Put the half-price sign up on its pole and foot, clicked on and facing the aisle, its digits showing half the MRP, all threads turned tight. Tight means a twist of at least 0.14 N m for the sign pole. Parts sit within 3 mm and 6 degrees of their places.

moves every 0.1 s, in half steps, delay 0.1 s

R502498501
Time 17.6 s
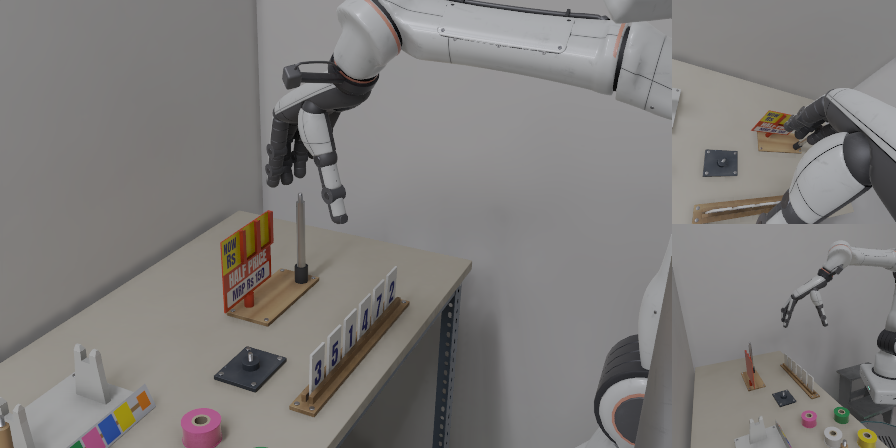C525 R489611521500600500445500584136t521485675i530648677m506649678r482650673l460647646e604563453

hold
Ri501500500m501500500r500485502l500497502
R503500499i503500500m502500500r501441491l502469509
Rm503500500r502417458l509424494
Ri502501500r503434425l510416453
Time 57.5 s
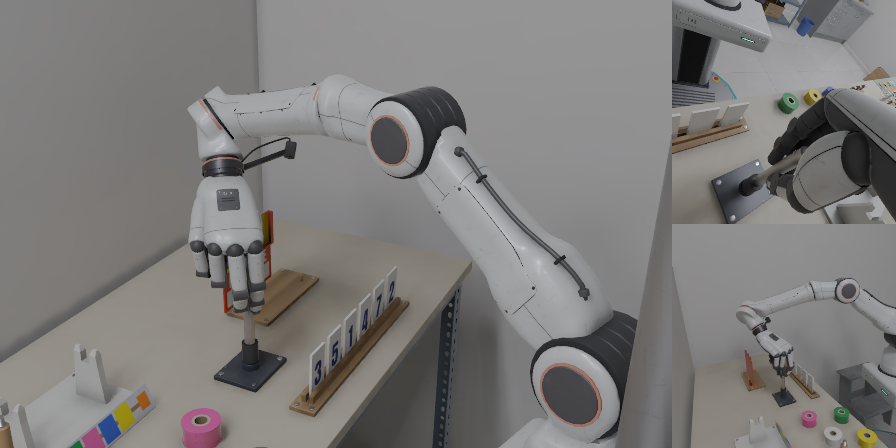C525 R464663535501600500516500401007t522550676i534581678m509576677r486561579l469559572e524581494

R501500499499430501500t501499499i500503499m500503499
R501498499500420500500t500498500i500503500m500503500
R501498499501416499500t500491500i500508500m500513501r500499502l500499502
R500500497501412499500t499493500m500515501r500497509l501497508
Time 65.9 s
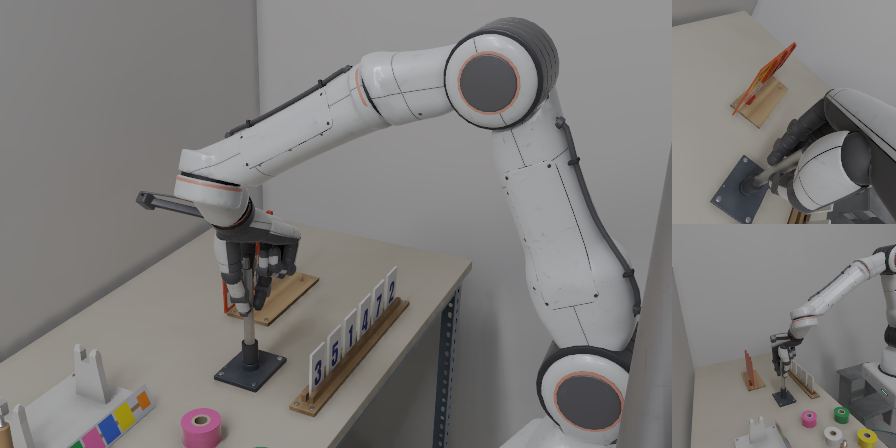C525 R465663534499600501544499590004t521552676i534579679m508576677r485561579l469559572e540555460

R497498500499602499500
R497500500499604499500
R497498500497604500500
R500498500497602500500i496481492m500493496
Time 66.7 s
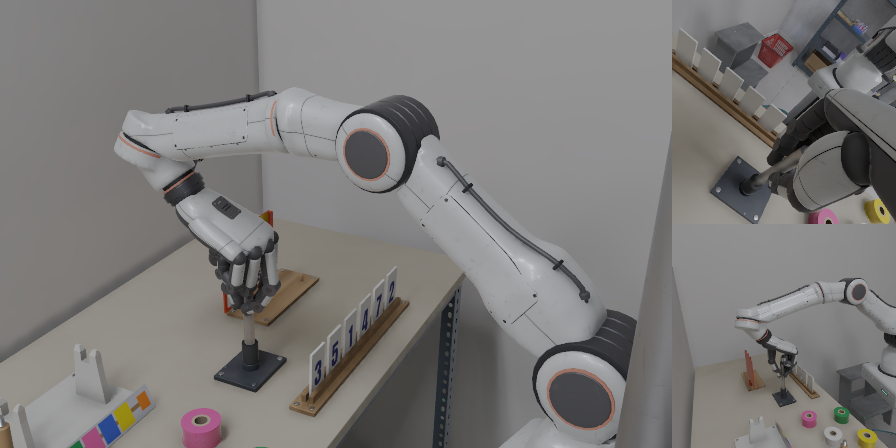C525 R464663534501600502590500457003t521552676i534579679m508574676r485561579l469559572e515582485

R503498500497586503500
R503498500499584504500m500495498
R503498500499582504500
R503498500499564504500t504513496i497490496m500497499
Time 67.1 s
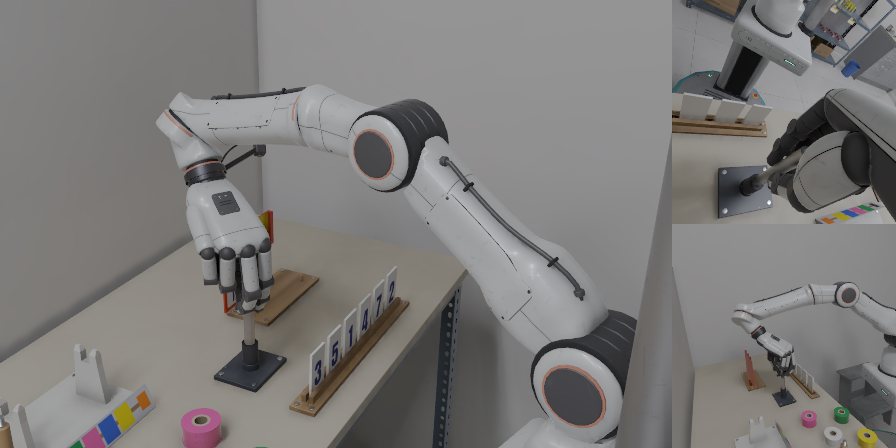C525 R464663535501600501544500410003t521552676i534579679m508574676r485561579l469559572e520584493

R503498500499534504500t500501500i500499500m500500499
R501498499500496503500t500499500i500501500m500501500
R501498499500456503500t500499500i500501500m500502500
R501498499499430501500t500499500i500502500m500502500
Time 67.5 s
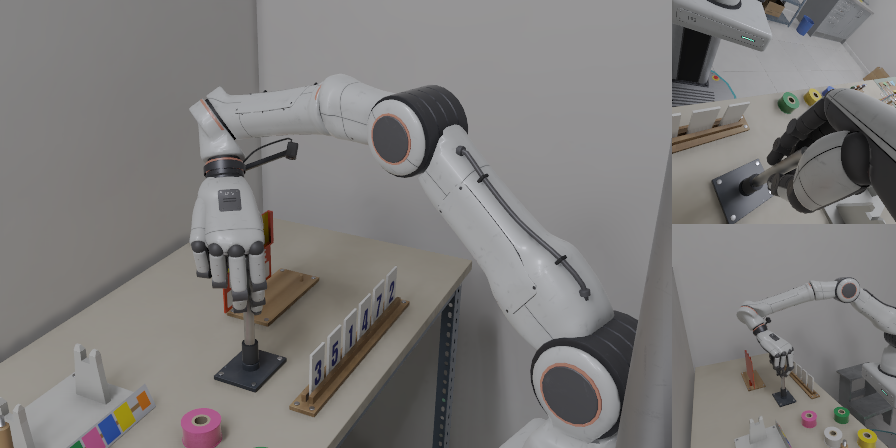C525 R464663535501600501519500402006t521550676i535580679m508575676r485561579l469559572e524581494

R500498497500420500500t500498500i500502500m500503500
R500500497501418499500t500492500i500510499m500512501r500498503l500499502
R503500497503414497500i500512499m501516501r500497509l501497507
R501500496500406497500t500496500i499507499m501511501r500500507l501498505
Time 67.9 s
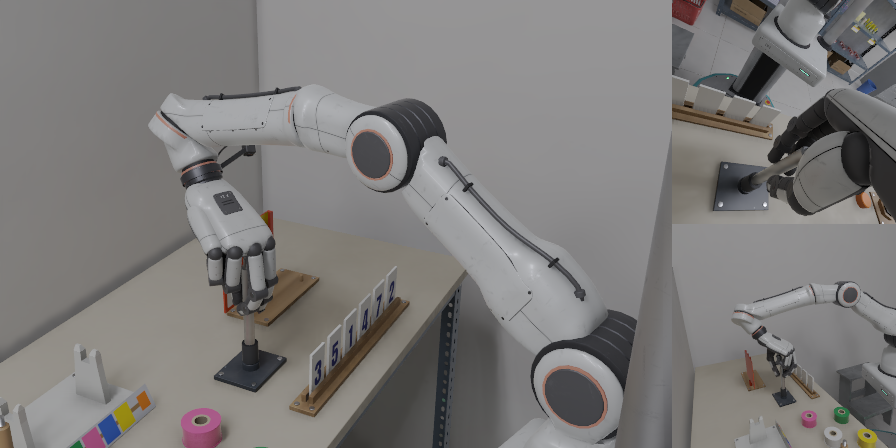C525 R464663535499600500569501428015t521547676i535585679m508581677r485560580l469559573e517584490

R501498496500400497500i499501500m501503501r500499504l501498507
R503496497503400497500i499498500r500500503l501499506
R503496497503402497500r500500503l501498504
R503496497501400499500r500500503l501500502
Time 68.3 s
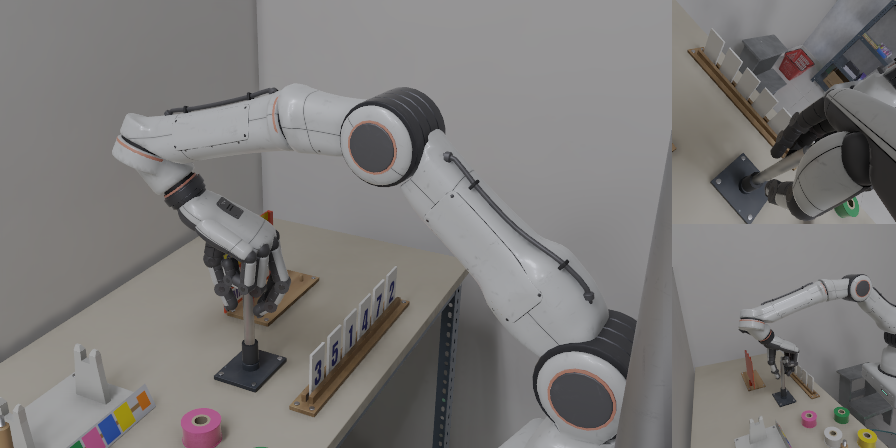C525 R464663534499600500600501493028t521542676i534592678m509591678r486558588l469556582e517576479

R503496497503400500500r500500503
R503496497501400501500l500500501
R503496497501400501500r500499502
R504496498501402501500r500499502
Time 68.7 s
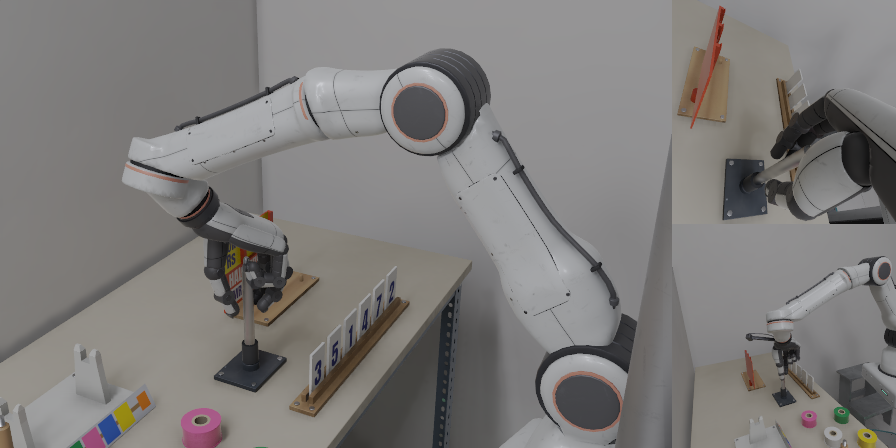C525 R464663534500600500577500564027t521542676i534591678m509591678r486558592l470555584e528562466

R505496497501402501500
R504496498501404501500
R504496498501410501500
R504496498501420501500
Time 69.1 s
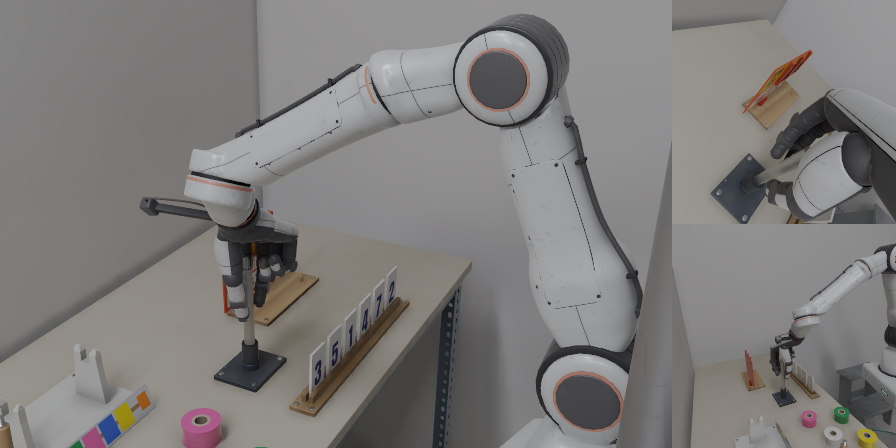C525 R464663534501600499513500599027t521542676i534591678m509591678r486557594l469555585e546552458

R504496498500428503500
R504496498500438503500
R504496501500454503500
R503496500500466503500
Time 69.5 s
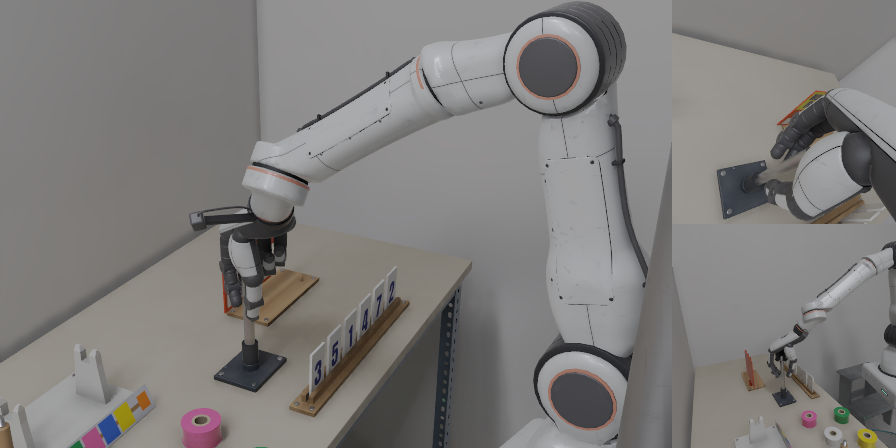C525 R465663534502600500458501591027t521542676i533591678m509591678r486557594l469555585e557549455

R503498500500470503500
R504498501500472503500
R503496503499472501500
R501496501499472501500
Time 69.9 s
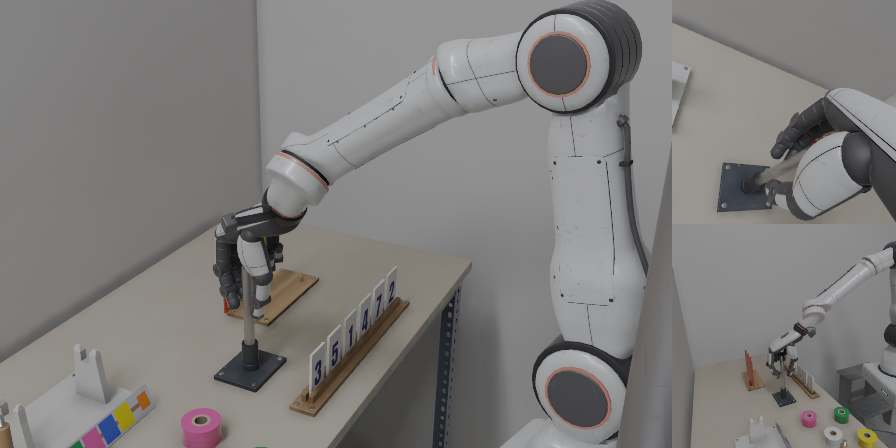C525 R465663533501600501437500578027t521542676i533591678m509591678r486557594l469555585e560548455

R501498501499470501500
R503498500499472501500
R503498500499472501500
R503498500499472501500
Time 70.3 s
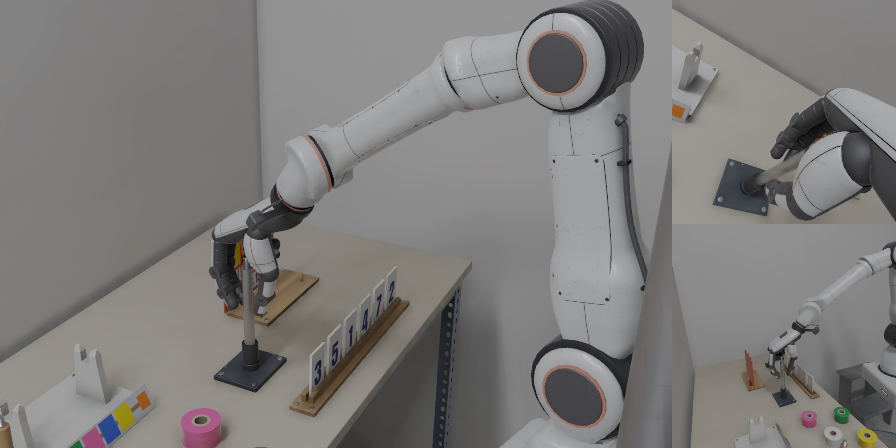C525 R465663534501600500422501562027t521542676i533591678m509591678r486557594l469555585e560549456

R501498501499472501500
R501498501500470500500
R501500501500470500500
R503500500499464501500
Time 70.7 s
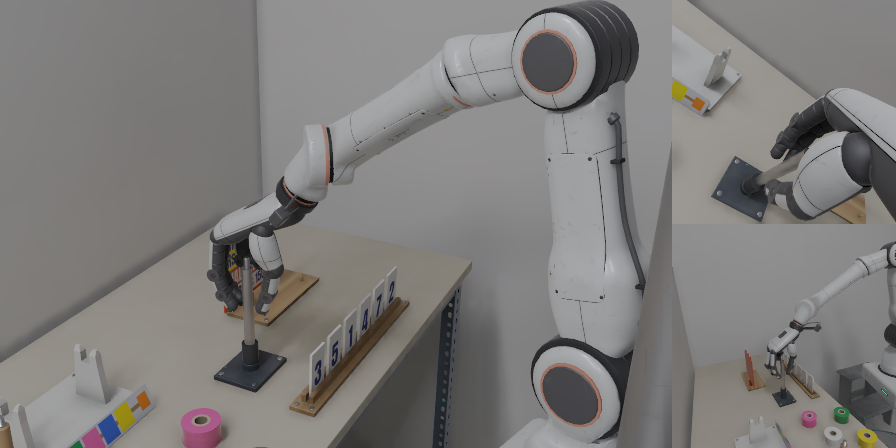C525 R465663534501600501410501543027t521542676i533591678m509591678r486557594l469555585e559549459

R503498500499454501500
R501498501499446501500
R501498501499442501500
R501500501499430501500
